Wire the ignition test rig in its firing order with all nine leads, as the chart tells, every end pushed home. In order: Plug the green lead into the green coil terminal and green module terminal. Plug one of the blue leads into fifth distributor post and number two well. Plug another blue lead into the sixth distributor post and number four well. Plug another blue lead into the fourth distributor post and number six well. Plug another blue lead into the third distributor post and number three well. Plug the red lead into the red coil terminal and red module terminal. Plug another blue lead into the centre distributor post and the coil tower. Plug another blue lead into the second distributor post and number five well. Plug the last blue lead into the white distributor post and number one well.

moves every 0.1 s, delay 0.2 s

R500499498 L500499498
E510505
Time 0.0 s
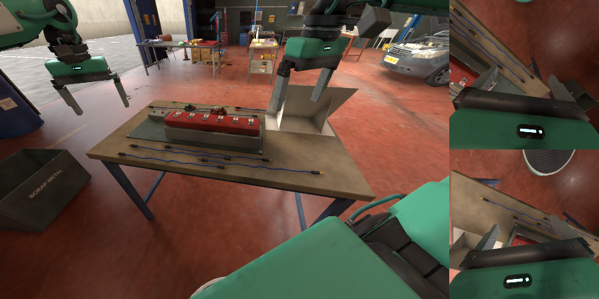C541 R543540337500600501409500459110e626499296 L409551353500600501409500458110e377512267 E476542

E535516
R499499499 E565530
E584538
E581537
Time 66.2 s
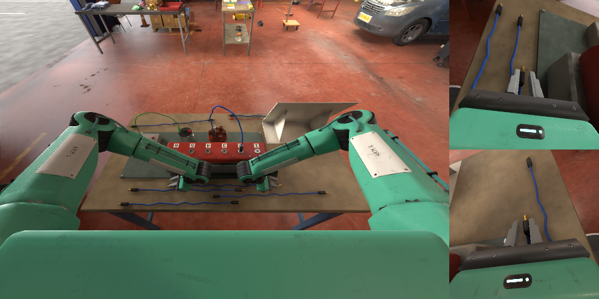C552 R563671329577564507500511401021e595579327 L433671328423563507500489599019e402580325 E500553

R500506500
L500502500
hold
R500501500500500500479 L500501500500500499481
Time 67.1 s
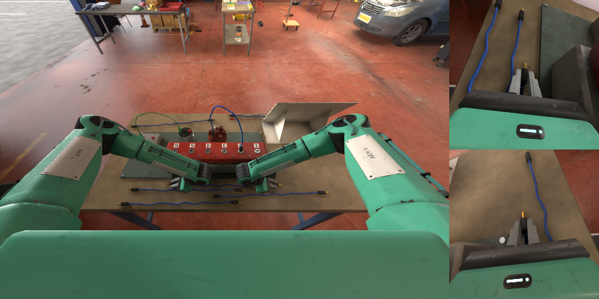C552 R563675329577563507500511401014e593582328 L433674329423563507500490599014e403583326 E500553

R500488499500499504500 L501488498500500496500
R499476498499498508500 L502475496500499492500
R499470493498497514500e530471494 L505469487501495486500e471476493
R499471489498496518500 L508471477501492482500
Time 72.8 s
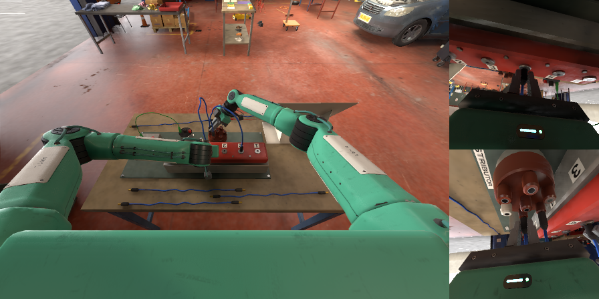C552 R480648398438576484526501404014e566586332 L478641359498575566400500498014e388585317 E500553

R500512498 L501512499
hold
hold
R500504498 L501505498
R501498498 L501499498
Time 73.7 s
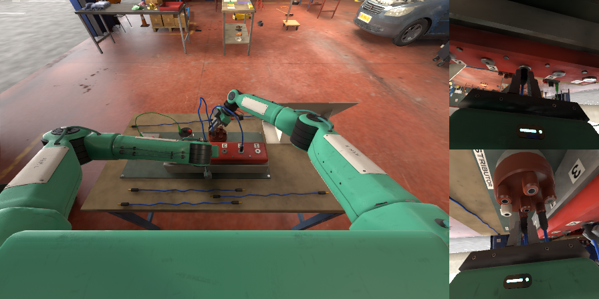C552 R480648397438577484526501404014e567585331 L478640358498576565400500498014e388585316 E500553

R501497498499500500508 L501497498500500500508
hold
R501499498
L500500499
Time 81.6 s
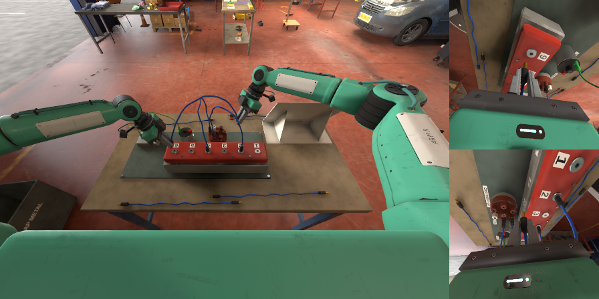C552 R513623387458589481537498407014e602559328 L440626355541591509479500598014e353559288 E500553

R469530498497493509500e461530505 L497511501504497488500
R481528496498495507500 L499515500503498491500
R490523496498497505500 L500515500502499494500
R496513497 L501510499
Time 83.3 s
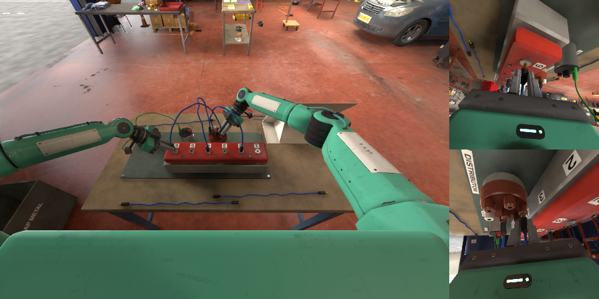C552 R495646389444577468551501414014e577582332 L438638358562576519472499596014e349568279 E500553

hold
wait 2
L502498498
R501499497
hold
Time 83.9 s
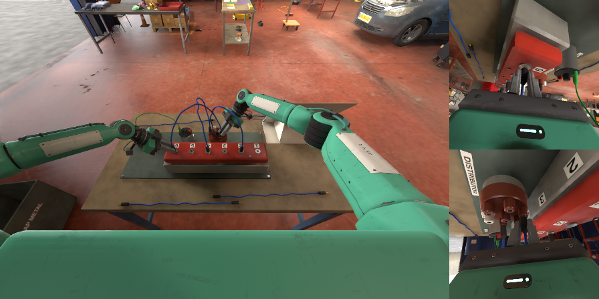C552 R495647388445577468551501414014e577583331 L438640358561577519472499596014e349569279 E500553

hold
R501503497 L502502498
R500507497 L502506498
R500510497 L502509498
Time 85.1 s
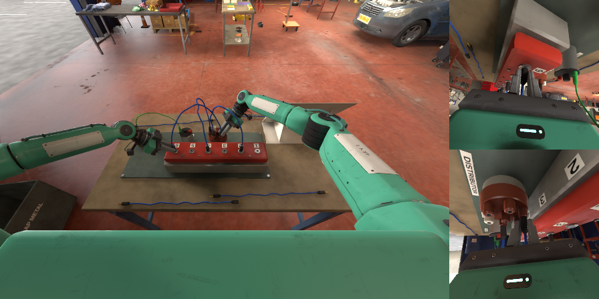C552 R495648390444576468551501414014e576583332 L438641359562576519472499596014e349570280 E500553

hold
hold
R502497497499500500510 L501496498501501500510
R502497497499500500508 L501496498501501500508
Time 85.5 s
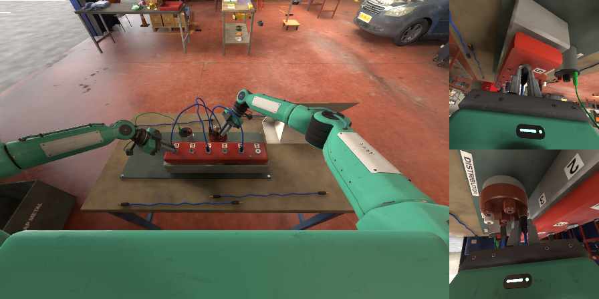C552 R495647388445577468551501414014e578582331 L439640357562577518472500596014e349569279 E500553

hold
hold
R505494502 L496494498
R514482506 L487483495500500501500
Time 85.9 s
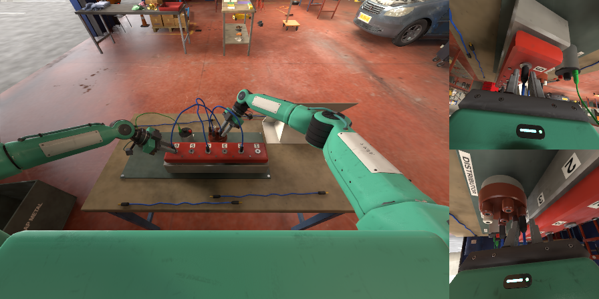C552 R495647388445577468551501414022e578582331 L438640358562576519472499596022e349569279 E500553

R528475504502501496500 L485475488499500504500
R542477495505503490500e538475497 L492475478496501509500
R554485485506504486500e550469492 L503481472495503515500
R559494477507505483500 L515490470494504519500e507488518
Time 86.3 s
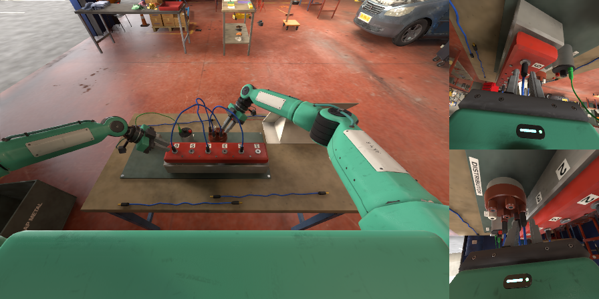C552 R501641390446579469550500413022e583578331 L434634355560578518472499596022e347566274 E500553

R560501472508506480500 L523498470493504520500e514488531
R560505469508506479500 L526503472493505521500e521491541
R559507467507505479500 L527507474494505521500
R559508466507505479500 L529509477495504521500
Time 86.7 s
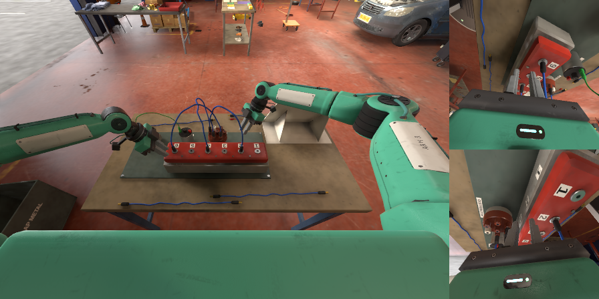C552 R525637382466592483543499410022e606564326 L438629343539592508477501597022e348560280 E500553

R558509465506506479500 L530511478495504522500
R558510464506506479500 L532512480496505522500
R557511465506506479500 L532515482496505521500
R556512464505506479500e518492484 L532517483497504521500e565504550
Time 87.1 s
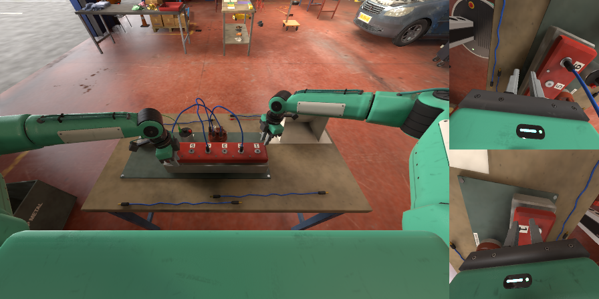C552 R551641367495600495533497406022e623555316 L451633333507600498482503598022e363559301 E500553

R554513462505506479500e515494486 L532518484498504521500e572506545
R553513461505506479500e513499487 L533519484498504521500e575511538
R552513460504506479522e516512484 L533519484499503520522e577516529
R552513459504506478500e517520481 L533519484499503521500e579516522
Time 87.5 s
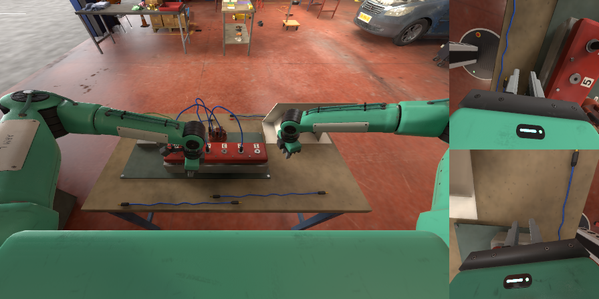C552 R575646352526597503524497403022e633551307 L465641326475597494488503599022e391561323 E500553

R551513459504506479500e517525480 L532519484500503520500e579518513
R549514460504506479500e513523482 L531520483501502520500e582510507
R543515463503505481500e507517489 L526521484501502518500e575509500
R536516470502505484500 L520520488501502515500
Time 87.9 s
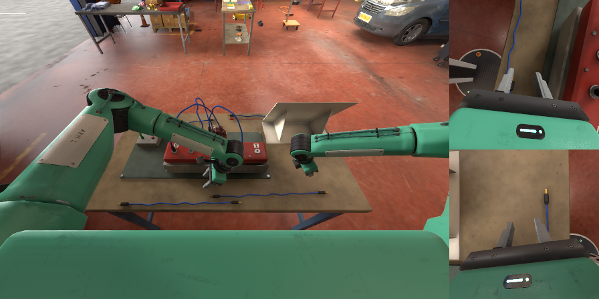C552 R598652334554584506514498401044e641558298 L479649320445583494491502600044e425567334 E500553

R526517479502504487500 L511521491500501512500
R518519486501503490500 L502521494500501508500
R510514492500502493500 L498516497501501504500
R503506497 L499507498
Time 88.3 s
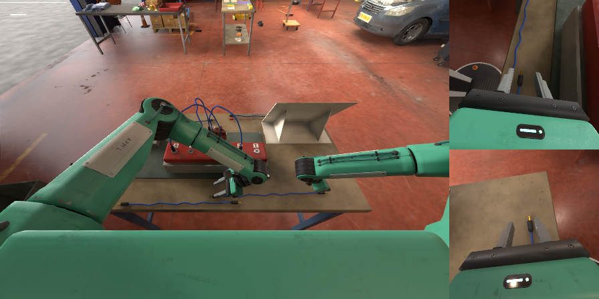C552 R614660322573568505506500400044e642565294 L488659315426567495493499600044e451575333 E500553

L499501498500500500500
L499499498
hold
hold
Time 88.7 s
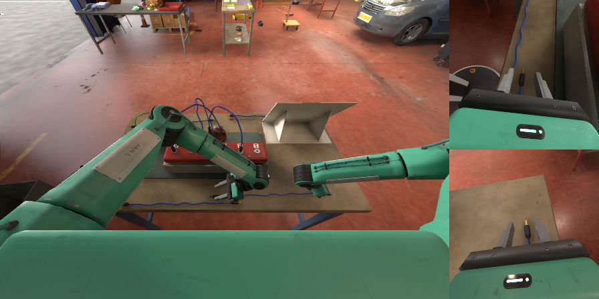C552 R618664320577564503504500400044e641568295 L489663314423564496494499600044e455578331 E500553

hold
R498499500 L498500500
L497501500
R498499499
hold
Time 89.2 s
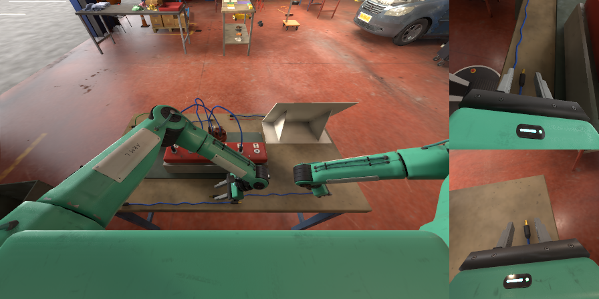C552 R617664320577564503504500400044e641568296 L488663314423564496494499600044e454578331 E500553

hold
R498510498501499500477e499509500 L497510499500501500477
R498521497e497518500 L496521499500502500500
R499521498e496519500 L497522500
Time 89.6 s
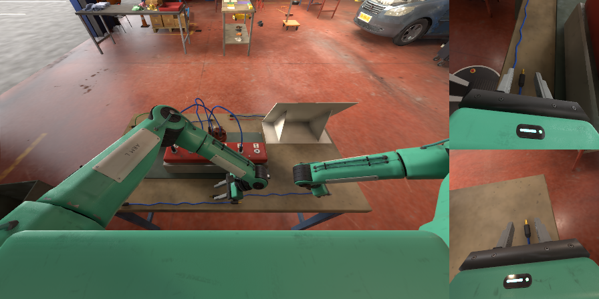C552 R617665320577564504504500400044e641568296 L488664315423564496494499600043e454578331 E500553

R499516499e496512502 L499517500
R498513500 L499513499
R498510499 L499510499
R499505499 L499506499
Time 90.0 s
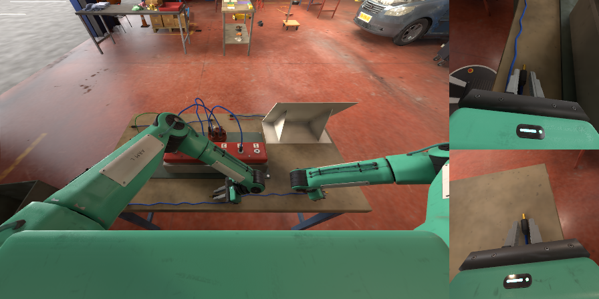C552 R617674320577564504505501400021e640575296 L487673314423564497496499600021e455584329 E500553

hold
R499502499500500501479 L499502499500500500479
hold
hold
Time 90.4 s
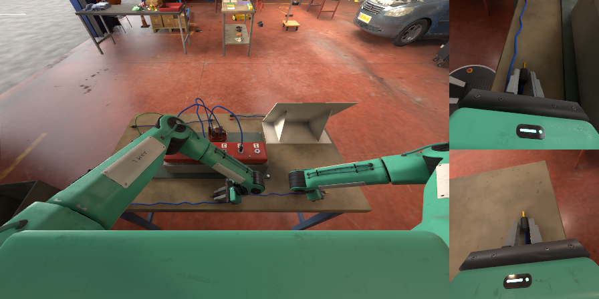C552 R617675320577563505505501400021e639577297 L487675315423563497496499600018e457586329 E500553

R500502499
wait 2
R499489500500500504500 L499489500501499495500
R497476502499499509500 L499476500501497491500e480478510
R491469508499499514500 L498470500501494486500e468472512
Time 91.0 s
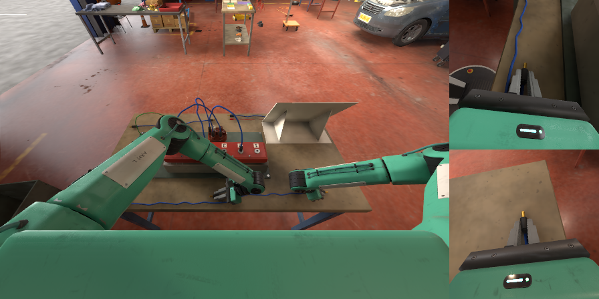C552 R617675320576564505505501400014e639576297 L487675315423564497496499600014e457586329 E500553

R485471515499499517500 L497472500502490482500
R480475524498499518500 L497474503504487480500
R477479531498499519500 L496477506505485480500
R475481534498499519500 L496479507505484480500
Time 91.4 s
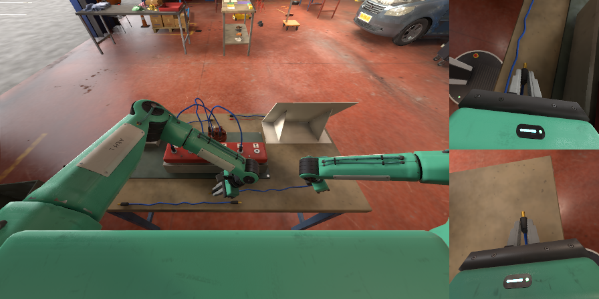C552 R612663325560580504507500400014e646567289 L487663315441580492484498599014e442575333 E500553

R473482534498499519500 L497481507506484481500
R471483534498499518500e495490510 L497481508507484482500
R470483533498499518500 L497481509508483483500
R467482534498499518500 L498481512509483483500
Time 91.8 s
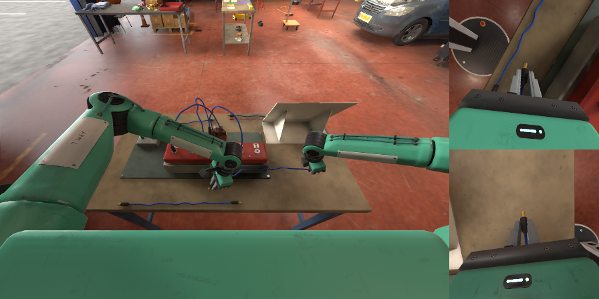C552 R602655340535594501508498400014e647562288 L486654318469595490460497592014e420568333 E500553

R465482534498499519500 L499481513510483483500e462491488
R462481534498499519500 L499481515511482484500
R459481535499499518500 L501480517511482486500
R453482534499498518500 L503481518512482487500
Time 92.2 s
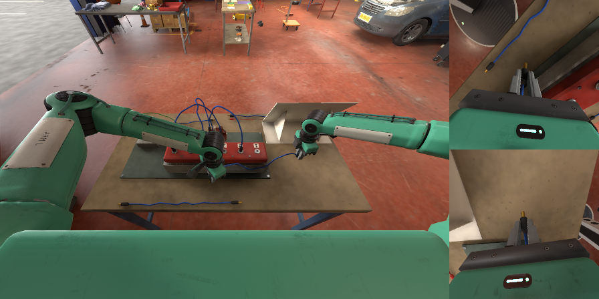C552 R587648356508600498510497401014e644560293 L486645324496600500437498578014e401565328 E500553

R448483534498498518500e475505529 L504481521513481488500
R445484533498497517500e470506532 L505483523512481490500
R441485532499497516500e468511530 L507485524512482491500
R440488528499497515500e464513531 L509487524512483493500
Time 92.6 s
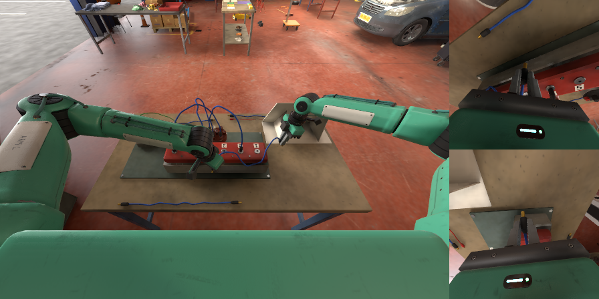C552 R566640371481598494514497401014e636561304 L487637333512597520417499556014e391563323 E500553

R439489526499497514500e461512530 L510487523512484495500
R437490525499497513500 L510489523511484496500
R437492523499498511500 L511490523511485496500
R437496520499498511500e451516525 L511493521511486497500
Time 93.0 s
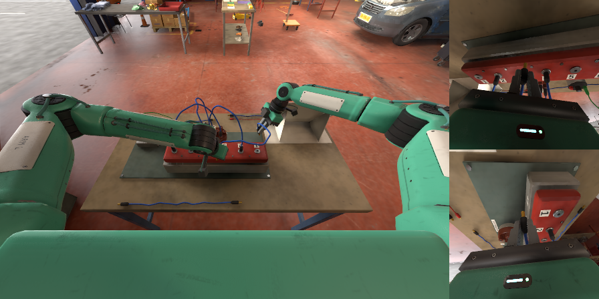C552 R539635384460591490520498402014e620565317 L491631344514591540405500533014e392564324 E500553

R438498519500497511500e449515522 L511494520511486498500
R446503516500497510500 L509499517510487499500
R456508512499498508500 L507504514508489499500
R469514507499499507500 L505511510507491500500
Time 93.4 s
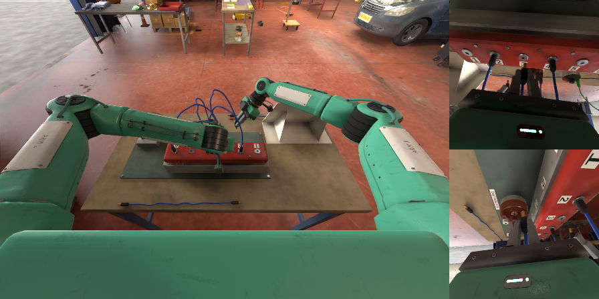C552 R512634394446583486525500403014e600572327 L496628354506582556401500511014e401567327 E500553

R481517503500499506500 L503514505506493500500e515510503
R492511500 L502510501504496500500e507508501
R499503499500500501500 Le502503500
hold
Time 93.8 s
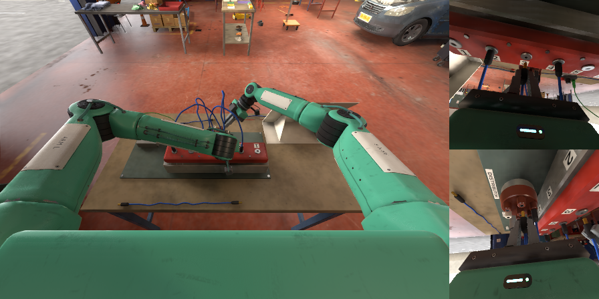C552 R499640397438577483527501404014e586580330 L498633358499576564400500498014e409572329 E500553

hold
hold
hold
hold
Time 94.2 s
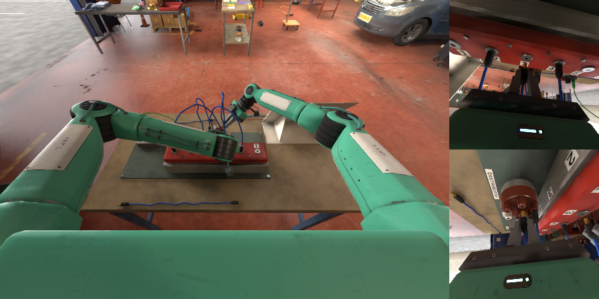C552 R499641397438576483527501404014e585581330 L498634358499576565400500498014e409573329 E500553

hold
hold
hold
R501499498
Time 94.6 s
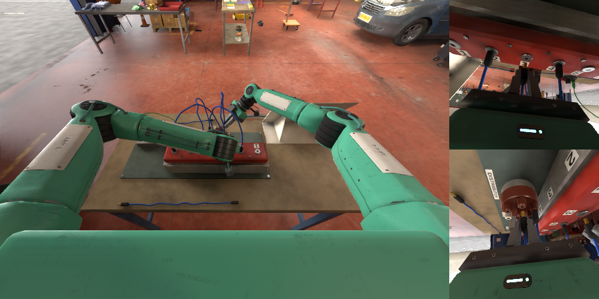C552 R499641397438576483527501404014e585581330 L498634358499576565400500498014e409573329 E500553

hold
R500501498 L500501499
R500505498500500499500 L499505499
R500508498 L499508498
R500509499 L499509498
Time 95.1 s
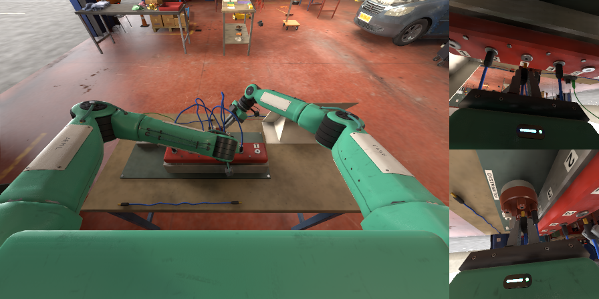C552 R500641397438577483527501404014e585581330 L498635359499576565400500498014e409573329 E500553

R500509499500501500500 L500509499
R500508498 L500508499
R501509498 L500507499
hold
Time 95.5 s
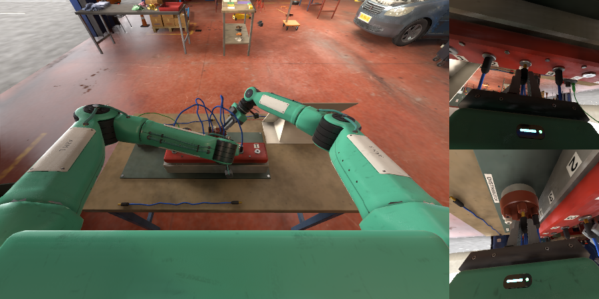C552 R499644397438576484526501403014e584583330 L498639359499576565400500498014e409575329 E500553

hold
hold
hold
hold
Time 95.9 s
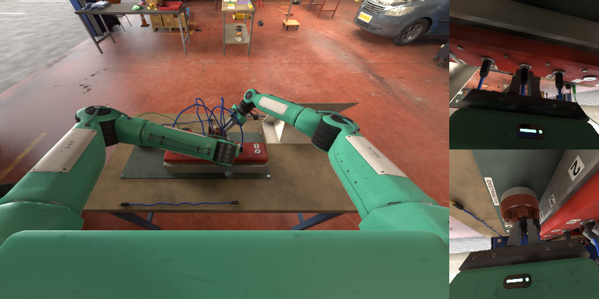C552 R499647397438577484526501403014e583584329 L498640358499576565400500498014e410577328 E500553

hold
L501498499
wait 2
R501503498 L501503499
R500507498 L501507499
R500509498e491504501 L501510499
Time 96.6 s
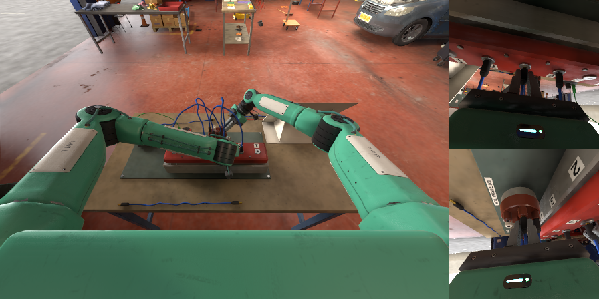C552 R500647397438577484526501403014e584584329 L498640358498576565400500498014e410576328 E500553

R500512498e491504501 L501511499
R500513498e491504502 L501512499
hold
hold
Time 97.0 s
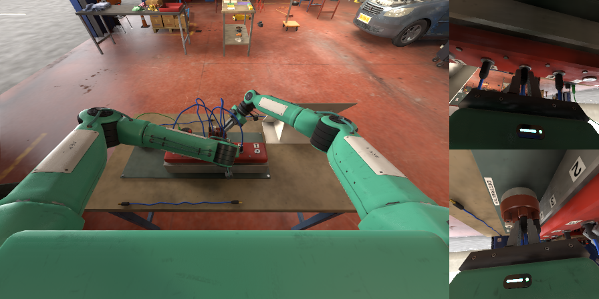C552 R500648398437576484526501403014e583585330 L498641360498575566400500497014e410578330 E500553

R500505498 L501504499e501497501
R501498498 L501498498
R501497497 L501497498
hold
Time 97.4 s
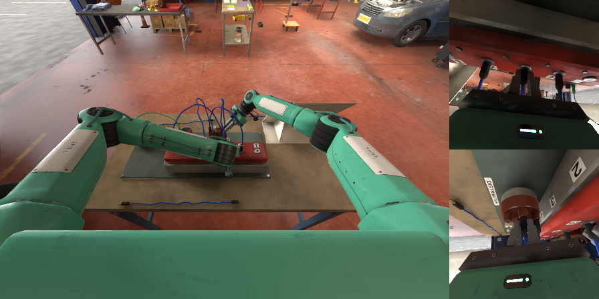C552 R500648398437576484526501403014e583585331 L498641360498575566400500498014e410577330 E500553

hold
R501497498500499499510 L501497498500500501510
R501497498500499499508 L501497498500500501508
R500497498500500499500 L500498498
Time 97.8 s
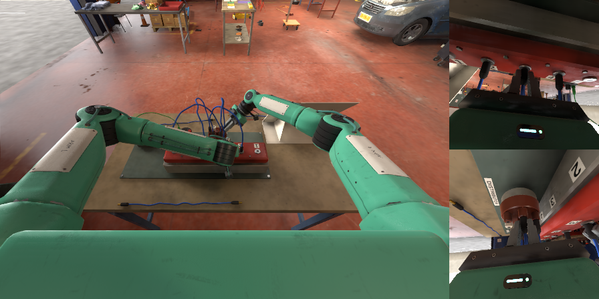C552 R500647397438576484526501403014e584584329 L498640358499576565400500498014e410576328 E500553

hold
R501497499 L499498498
R510488502 L499487489500501500500
R519477504500500499500 L500472480499502500500
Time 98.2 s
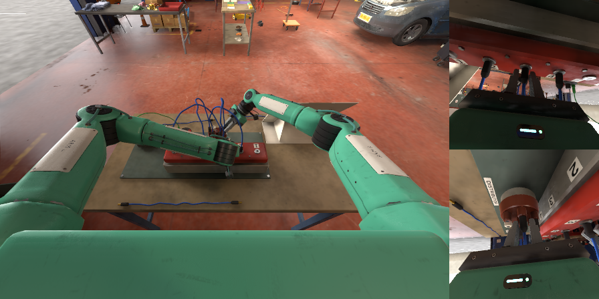C552 R499647397438577483527500404022e583584330 L498640358498576565400499498022e410576329 E500553

R523476503501501495500 L498458478495504500500e490476501
R523482502501501492500 L495448481492507501500e483466500
R521488503501501489500 L492439488489510502500e479460497
R519494502502502487500 L489437494487511503500e477458495
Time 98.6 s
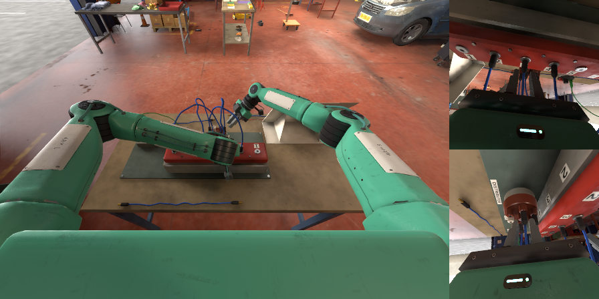C552 R506640398441579484526500403022e588579329 L498629352500578562400500501022e408570329 E500553

R518498501502502485500e499492502 L487436499486513503500e476457491
R518501499502502484500e496483504 L486438503485515504500
R520501499502502482500 L484439510484516505500
R522502498502502481500 L482444515483517506500
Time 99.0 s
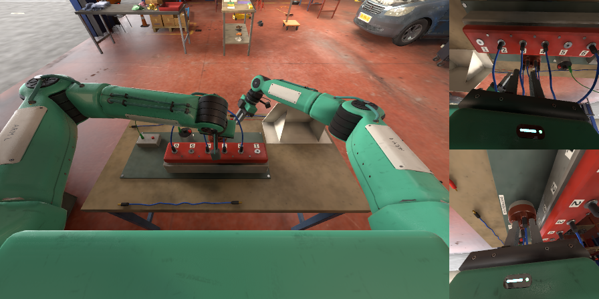C552 R516637400456589488523498403022e591572330 L494602348507588547402498518022e398552327 E500553

R521505497502502482500 L483459517485517507500
R519504498502502484500 L485473517488515506500
R511502498501501491500 L491487510493509503500
R504500498500500497500
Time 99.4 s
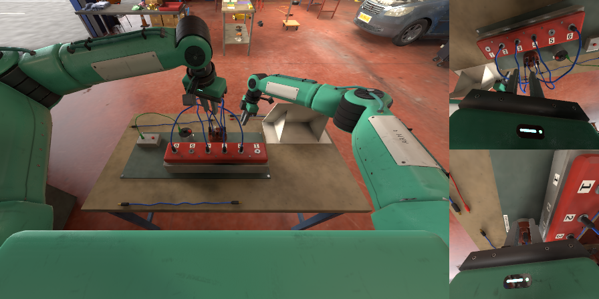C552 R525638400482598492519495402022e590564332 L486579354507597522410497543022e393540324 E500553

L500499498500500501500
hold
hold
R500499499
